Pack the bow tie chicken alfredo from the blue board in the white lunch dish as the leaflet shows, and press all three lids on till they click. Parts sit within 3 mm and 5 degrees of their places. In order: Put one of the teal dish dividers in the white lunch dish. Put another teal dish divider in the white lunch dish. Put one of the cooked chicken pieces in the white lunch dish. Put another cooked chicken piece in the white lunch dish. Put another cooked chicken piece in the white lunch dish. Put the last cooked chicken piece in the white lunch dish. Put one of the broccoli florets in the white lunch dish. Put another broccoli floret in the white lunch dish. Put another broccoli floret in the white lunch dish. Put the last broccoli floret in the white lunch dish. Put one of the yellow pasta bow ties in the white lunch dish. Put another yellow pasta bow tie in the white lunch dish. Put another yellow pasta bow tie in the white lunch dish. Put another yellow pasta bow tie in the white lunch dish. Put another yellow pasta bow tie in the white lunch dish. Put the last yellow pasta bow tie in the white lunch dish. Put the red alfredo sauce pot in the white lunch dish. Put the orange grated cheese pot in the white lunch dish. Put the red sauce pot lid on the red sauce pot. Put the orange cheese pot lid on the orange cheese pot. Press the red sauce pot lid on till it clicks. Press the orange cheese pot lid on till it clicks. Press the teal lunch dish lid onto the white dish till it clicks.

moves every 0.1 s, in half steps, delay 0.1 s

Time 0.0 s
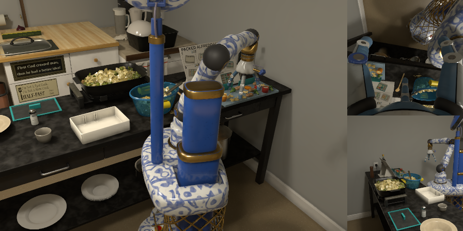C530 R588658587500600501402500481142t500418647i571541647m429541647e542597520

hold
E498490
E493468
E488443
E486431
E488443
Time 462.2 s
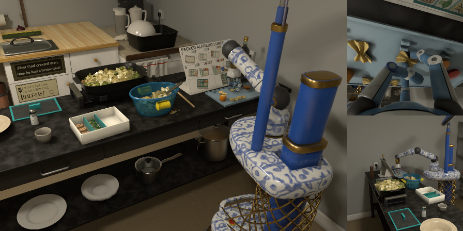C530 R603712705509600502597491522031t500529602i518510647m482511647e577624629

hold
Ri498498500m503498500
Ri498498500m503498500
Ri498497500
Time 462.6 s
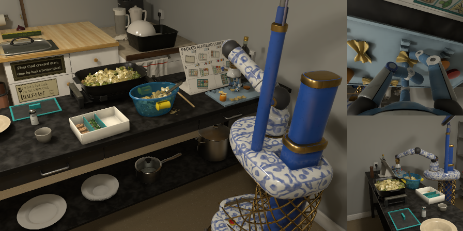C530 R603712705509600502597491522027t500529602i515509647m485509647e577624629

Ri498498500m503498499
Ri497498500m504497499
Ri496498499m505497498
Ri495499499m505497498
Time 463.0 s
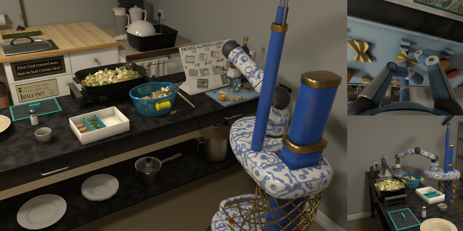C530 R603712705509600502597491522025t500529602i515508647m486507647e577624629

hold
Ri496499499m505500498
Ri497499499m505502498
R500496500m504503498
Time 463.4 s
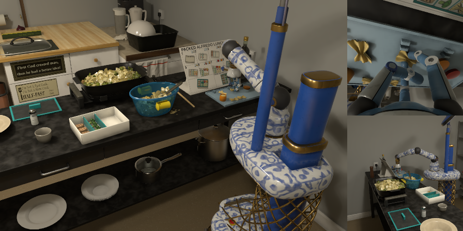C530 R603712705509600502597491522024t500529602i514507647m487507647e577624629

R500470500m504504498
R498440498500502500500
R492418494500510500500t500499499m503501499
R486408491500518500500m503498500
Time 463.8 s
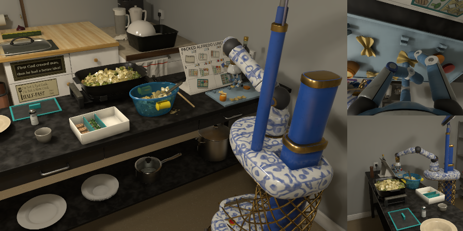C530 R603701704509600502598491519025t500529602i515507648m487510646e578619626

R478406489498526500500t500500501m502496500
R477406487498530500500m501495500e497480480
R473408487498532500500m501494500
R473410485500532500500
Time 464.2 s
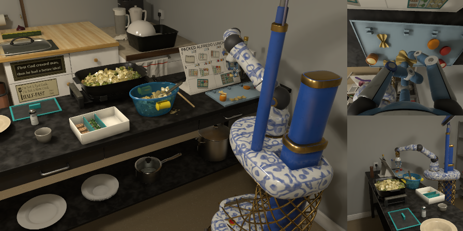C530 R598681702509600500600491499024t500528603i514507647m485506647e578614621

R475412485500530500500
R477416485498528500500
R480434489498520500500
R486456493498512500500
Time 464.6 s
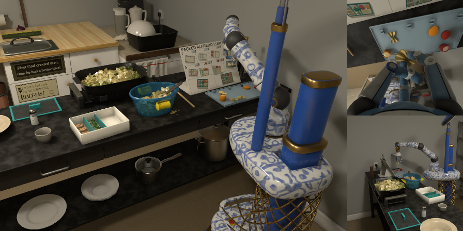C530 R593664699509600499598491480024t500529603i514507647m485504648e580610619

R492478496
hold
hold
hold
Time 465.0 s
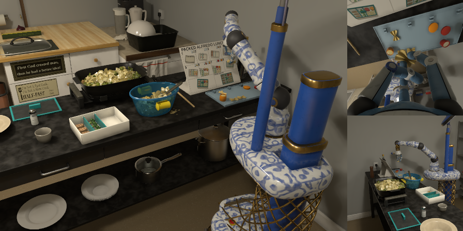C530 R592661698509600498597491478023t500528603i514507647m485504648e580609619

hold
B500502503
B500508510
B501516520
B502524532
